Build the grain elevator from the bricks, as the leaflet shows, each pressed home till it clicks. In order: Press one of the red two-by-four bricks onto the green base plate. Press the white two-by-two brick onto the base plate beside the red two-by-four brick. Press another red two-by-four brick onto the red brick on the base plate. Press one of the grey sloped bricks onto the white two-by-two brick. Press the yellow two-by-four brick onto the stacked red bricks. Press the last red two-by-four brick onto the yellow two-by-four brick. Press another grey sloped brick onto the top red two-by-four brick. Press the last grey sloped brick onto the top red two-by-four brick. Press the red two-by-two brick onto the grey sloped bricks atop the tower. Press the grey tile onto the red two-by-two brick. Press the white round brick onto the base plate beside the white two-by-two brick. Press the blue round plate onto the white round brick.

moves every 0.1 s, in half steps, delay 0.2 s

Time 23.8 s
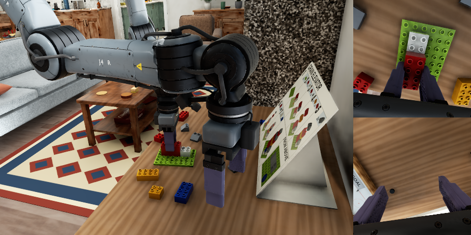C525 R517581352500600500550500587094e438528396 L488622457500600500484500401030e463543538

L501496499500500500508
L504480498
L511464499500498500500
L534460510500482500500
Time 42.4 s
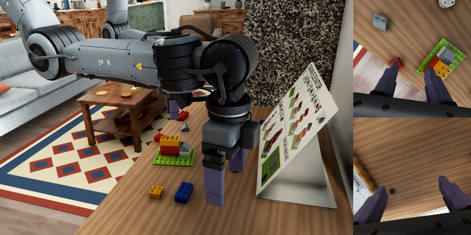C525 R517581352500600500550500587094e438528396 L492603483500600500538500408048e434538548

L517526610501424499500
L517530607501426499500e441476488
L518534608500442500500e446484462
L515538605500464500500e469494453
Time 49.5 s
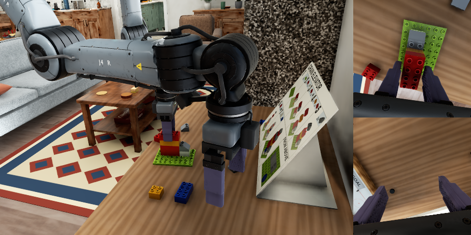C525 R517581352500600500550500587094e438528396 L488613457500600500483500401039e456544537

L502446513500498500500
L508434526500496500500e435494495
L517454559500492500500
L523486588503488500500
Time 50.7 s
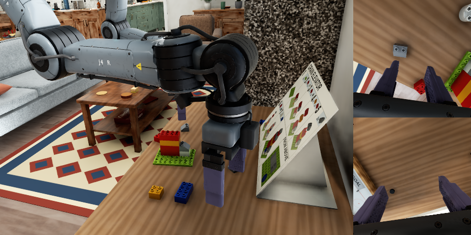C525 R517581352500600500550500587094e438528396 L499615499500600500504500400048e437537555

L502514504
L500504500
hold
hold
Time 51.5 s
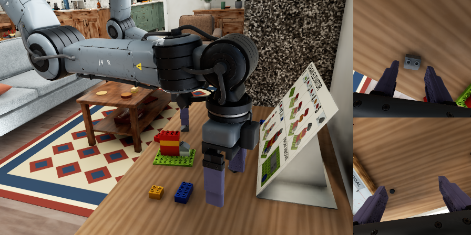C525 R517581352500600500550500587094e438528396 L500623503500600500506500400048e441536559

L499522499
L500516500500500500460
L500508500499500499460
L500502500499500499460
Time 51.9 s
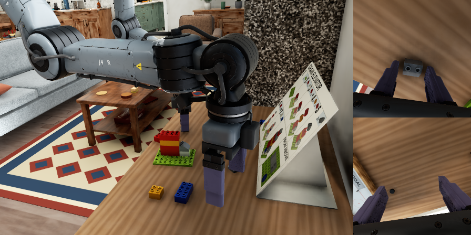C525 R517581352500600500550500587094e438528396 L500628503500600500505500400048e445536560

L500500500500500500500
L500500500
L500500500500500500467
L500496500
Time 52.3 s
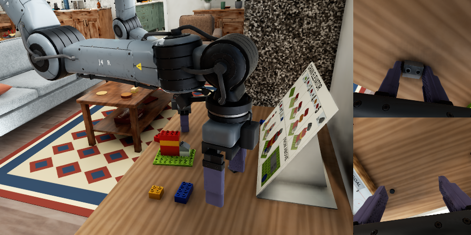C525 R517581352500600500550500587094e438528396 L500629503500600500506500400031e445536561

L499482499e483500492
L495464490
L485446463500504500500
L475434432500508500500
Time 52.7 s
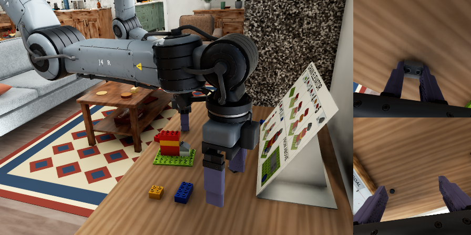C525 R517581352500600500550500587094e438528396 L500626503500600500506500400030e442536559

L467434405500514500500
L462442393501518501500
L460448389501520501500
L460454389500520500500
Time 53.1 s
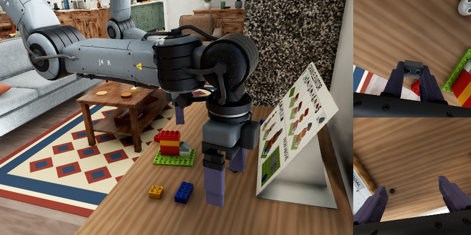C525 R517581352500600500550500587094e438528396 L494612487500600500497500400030e440539551

L464464400500516500500
L470476417499510501500
L480492444499506501500
L489508474
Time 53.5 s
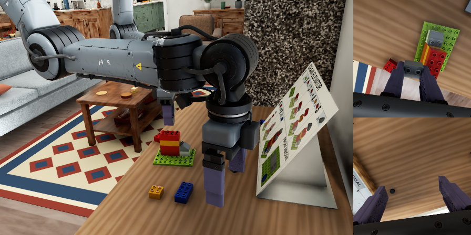C525 R517581352500600500550500587094e438528396 L486603464500600501484501401030e445542539

L497516492
L499516499
hold
hold
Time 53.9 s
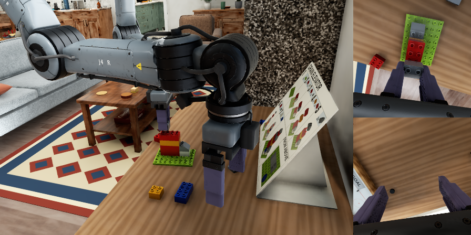C525 R517581352500600500550500587094e438528396 L484605458500600500483500402030e449543538

hold
L500504500500498500500
L500508500
L500508500
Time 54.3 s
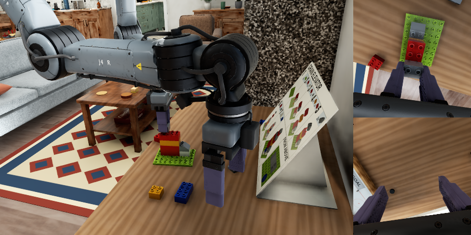C525 R517581352500600500550500587094e438528396 L484606458500600500483500401030e449543538

L500506500
L500506500
L500508500
L499512501
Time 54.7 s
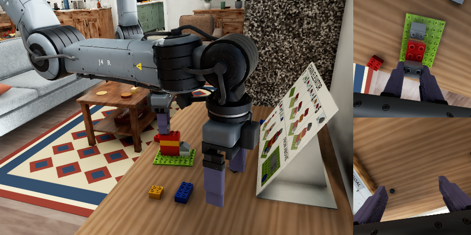C525 R517581352500600500550500587094e438528396 L484607458500600500483500401030e450543539

L499516501
hold
hold
hold
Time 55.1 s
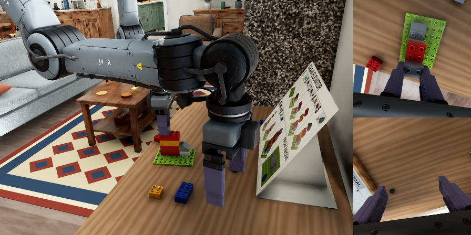C525 R517581352500600500550500587094e438528396 L484608458500600500483500401030e451543539

L499506501
L500500500500500500510
L500500500500500500509
hold
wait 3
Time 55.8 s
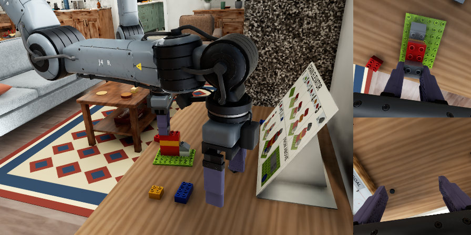C525 R517581352500600500550500587094e438528396 L484608458500600500483500401038e451543539

L500496500500500500509
L501482499
L507468495
L526464486500498500500
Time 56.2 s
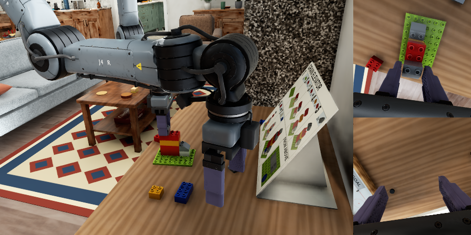C525 R517581352500600500550500587094e438528396 L484607458500600500483500401039e450543538

L554472476500492500500
L584492460500476500500
L604514451500462500500
L612530447500456500500
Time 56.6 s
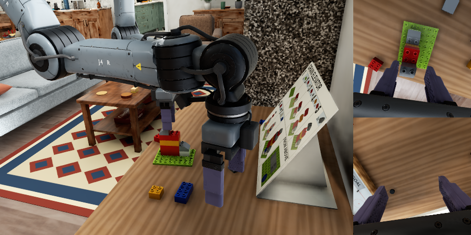C525 R517581352500600500550500587094e438528396 L492601454500600500488500401048e450544528

L612538447500452500500
L611542449501452499500
L606544450500452497500
L594546455499462499500
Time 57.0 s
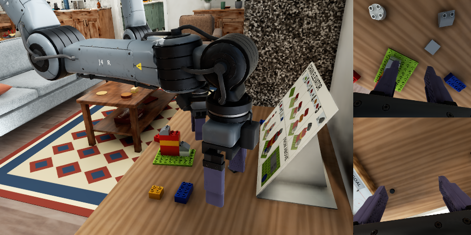C525 R517581352500600500550500587094e438528396 L516608443499600500523501403048e470542513

L577546465499474499500e565466440
L550540478e543474458
L523530489
L507518498
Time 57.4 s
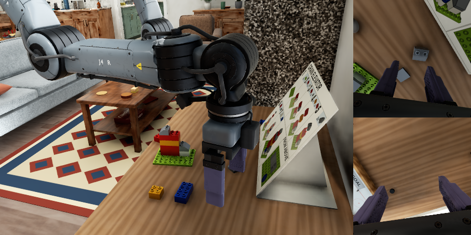C525 R517581352500600500550500587094e438528396 L535617434499600500546501411048e484535501

hold
L499502501500498500500
hold
L500502500500500500500
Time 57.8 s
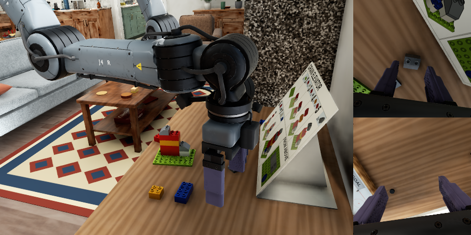C525 R517581352500600500550500587094e438528396 L537620433500600500546500411048e485534500

L500512500
L500524500
L499530501
L500528500
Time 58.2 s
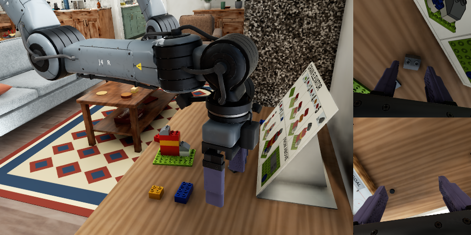C525 R517581352500600500550500587094e438528396 L537623433500600500547500412048e486533499

L500522500
L500514500500500500460
L500508500500500500460
L500504500500500500460
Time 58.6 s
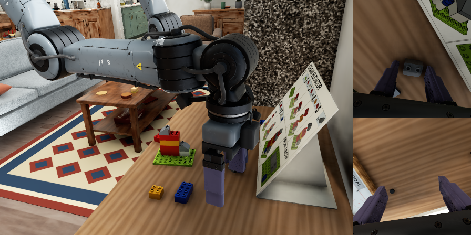C525 R517581352500600500550500587094e438528396 L537628433500600500547500412048e488532497

L500500500500500500460
L500500500500500500469
L500500500
L500496500
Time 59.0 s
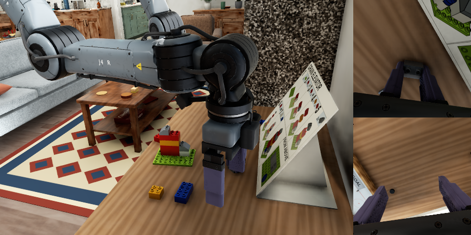C525 R517581352500600500550500587094e438528396 L537629433500600500547500412031e488532496

L500484503
L498470509500498500500
L483454525500486500500
L470444540500468500500
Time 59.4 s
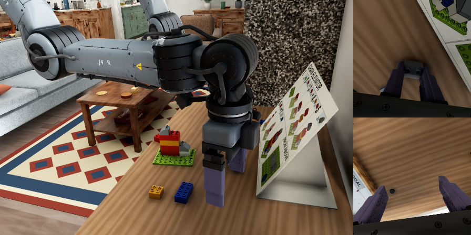C525 R517581352500600500550500587094e438528396 L537625434500600500547500412031e487533499

L463454542500446500500
L464466534500428500500
L463472529501420501500
L463474526501420501500
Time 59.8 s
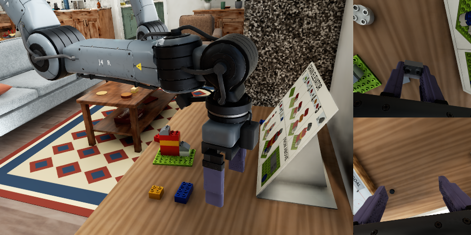C525 R517581352500600500550500587094e438528396 L530615442500600499576499435031e473541510

L462478525501420501500
L462478525500420500500
L461478522500420500500
L460478521501420501500
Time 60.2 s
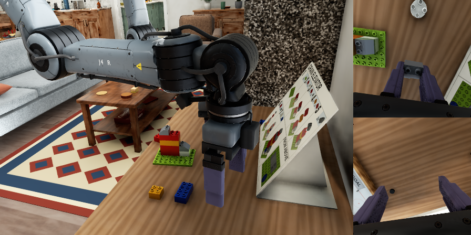C525 R517581352500600500550500587094e438528396 L521609447500600500600500491031e463543517

L460480521501422501500
L460480521500422500500
L459480519500420500500
L456480519501420501500
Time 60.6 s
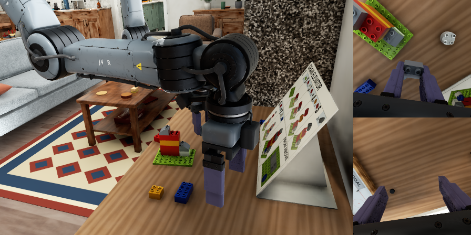C525 R517581352500600500550500587094e438528396 L512605452500600500587500550031e459544523

L457480515501420501500e516500528
L454482515500422500500e523498529
L445482513500432500500e524496533
L440484510501446501500
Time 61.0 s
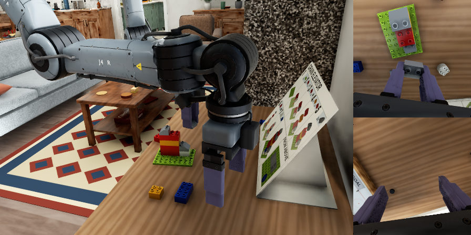C525 R517581352500600500550500587094e438528396 L502600456500600500542500591031e461544531

L453494504501468501500
L472508499
L487514496
L496514499
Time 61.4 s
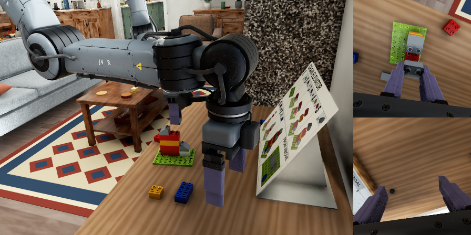C525 R517581352500600500550500587094e438528396 L493599457500600500517500598031e464543535

L500508500
hold
hold
hold
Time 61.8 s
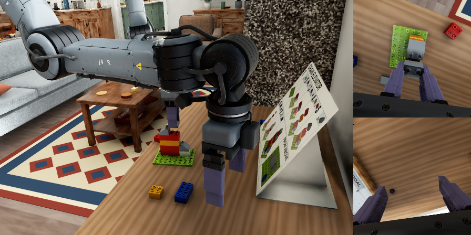C525 R517581352500600500550500587094e438528396 L492601457500600500518500598031e462543534

hold
L501510501
L501520501
L499522501
L497520500
L499514501
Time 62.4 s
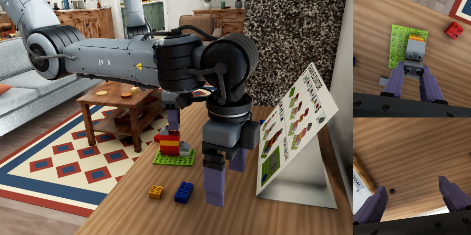C525 R517581352500600500550500587094e438528396 L492604457500600500518500598031e458544533

L500510500
L500508500
L500510500
L500512500
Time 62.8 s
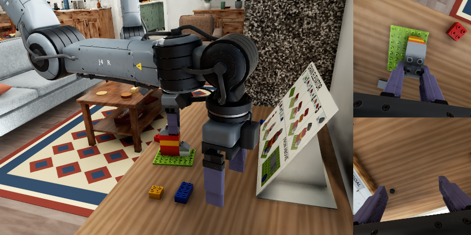C525 R517581352500600500550500587094e438528396 L492607457500600500518500598031e455544531

L499514501
hold
L497510503500500500500
hold
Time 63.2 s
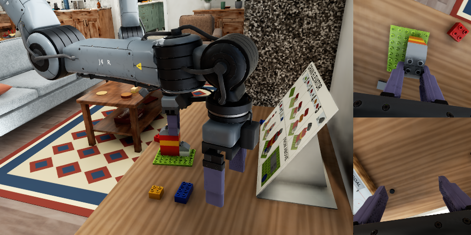C525 R517581352500600500550500587094e438528396 L492608457500600500518500598031e453544531

hold
L499504501
L500500500500500500510
L500500500500500500508
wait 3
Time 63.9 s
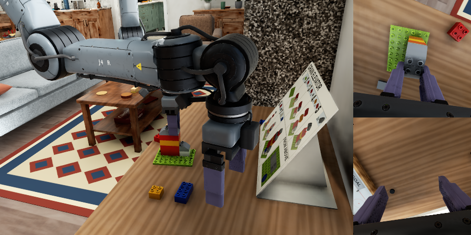C525 R517581352500600500550500587094e438528396 L492608457500600500517500598031e453544531

hold
L499496499500500500509
L499484499
L494470500
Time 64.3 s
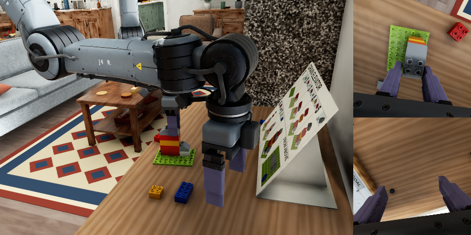C525 R517581352500600500550500587094e438528396 L492608457500600500518500598039e454544531

L481460510500502500500
L461460522500508500500
L446486551500522500500
L439516574501538501500
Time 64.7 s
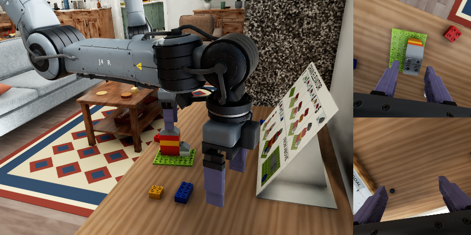C525 R517581352500600500550500587094e438528396 L487600459501600500520500598048e463543539

L446544586500546503500
L466562585499546501500
L485572570500536500500
L500572551501526499500
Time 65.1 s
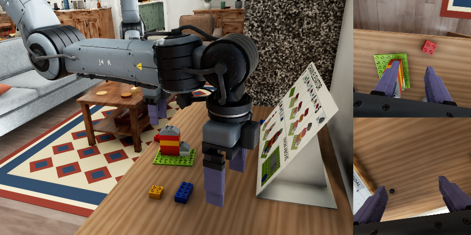C525 R517581352500600500550500587094e438528396 L477608476499600500550501587048e442539553

L506556529500514497500
L505536512
L502518504
L503504500500500500500
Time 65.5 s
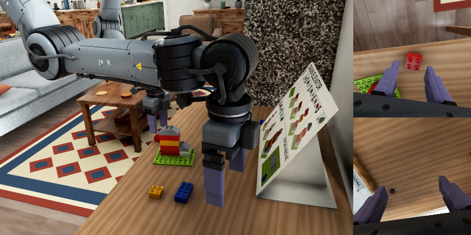C525 R517581352500600500550500587094e438528396 L477620484500600500560500580048e425535548

L501500499
hold
L500502500
L500512500
L501524499
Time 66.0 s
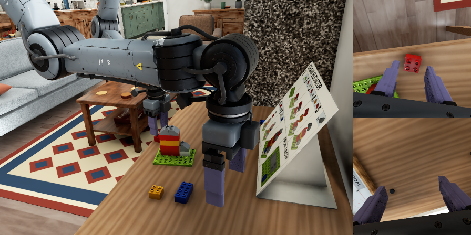C525 R517581352500600500550500587094e438528396 L477621484500600500560500580048e425535548

L501530499
L500530500
L500522500
L500514500500500500460
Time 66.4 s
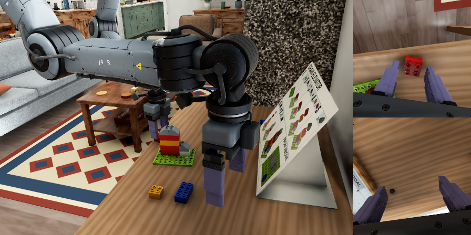C525 R517581352500600500550500587094e438528396 L477626484500600500560500580048e423535544

L501508501500500500460
L500502500500500500460
hold
L500500500500500500462
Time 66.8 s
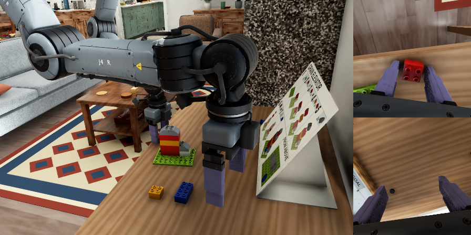C525 R517581352500600500550500587094e438528396 L477629484500600500560500580045e423535542

hold
L500498500
L500486500
L501468499500502500500
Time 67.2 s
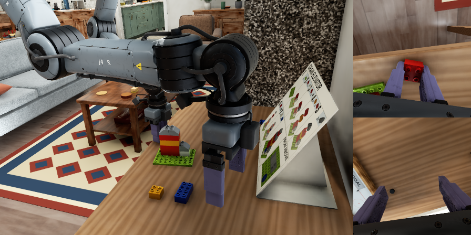C525 R517581352500600500550500587094e438528396 L477629484500600500560500580030e423535543

L504444493500512500500
L508426483500526500500
L511426472500548500500
L516436464500566500500
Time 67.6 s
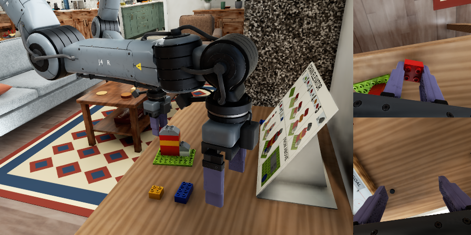C525 R517581352500600500550500587094e438528396 L478617482500600500567500574030e430536550

L519444455501574501500
L520450448501576501500
L522456442500576500500
L524460441499574501500
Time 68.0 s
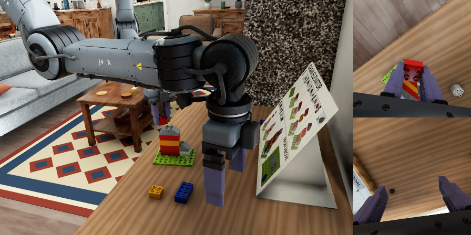C525 R517581352500600500550500587094e438528396 L482604472500600500596500529030e447539554

L524468441499558501500
L521480446500538500500
L514496464500520500500
L508510483
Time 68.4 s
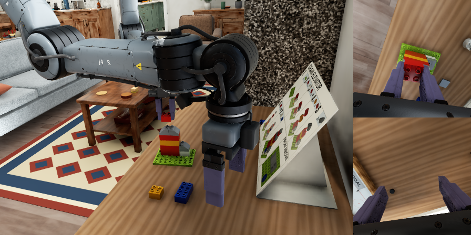C525 R517581352500600500550500587094e438528396 L487597460500600500599500485030e453542543

L503516494
L501516499
hold
hold
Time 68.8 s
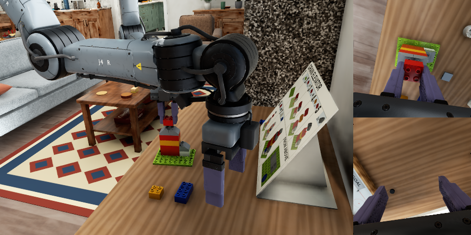C525 R517581352500600500550500587094e438528396 L488600457499600500598501482030e452543540

hold
L500504500
L500508500
L500508500500498500500
L500506500
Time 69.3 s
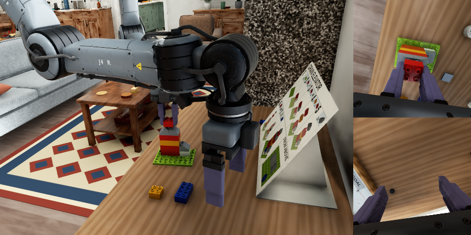C525 R517581352500600500550500587094e438528396 L488601457500600500598500482030e452543540

L500506500
L500508500
L499512501
L499518501
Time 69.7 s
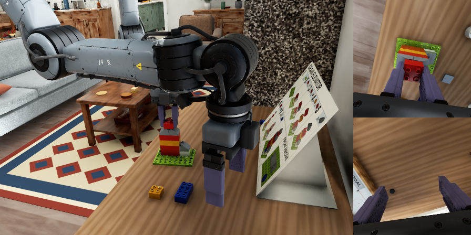C525 R517581352500600500550500587094e438528396 L488602457499600500599501483030e452543540

hold
hold
hold
L499510501
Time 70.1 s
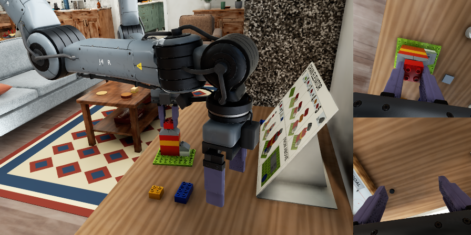C525 R517581352500600500550500587094e438528396 L488602457499600500599501483030e452543539

L499502501
L500498500
L500496500
hold
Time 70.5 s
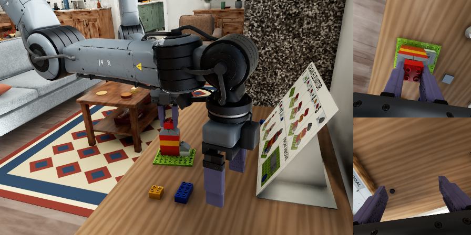C525 R517581352500600500550500587094e438528396 L488602458500600500599500483030e452543540

hold
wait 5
L500504500
L500510500
L499512501
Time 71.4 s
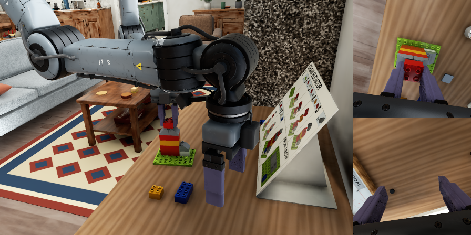C525 R517581352500600500550500587094e438528396 L488602457500600500599500483030e452543540

L499516501
hold
hold
L499508501
L497502500
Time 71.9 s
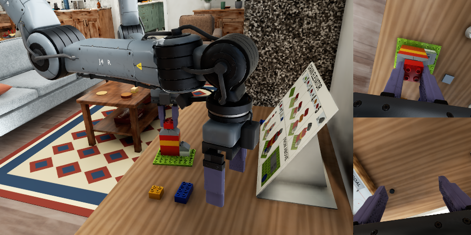C525 R517581352500600500550500587094e438528396 L488602457499600500599501483030e452543540

L499498499
L500496500
hold
hold
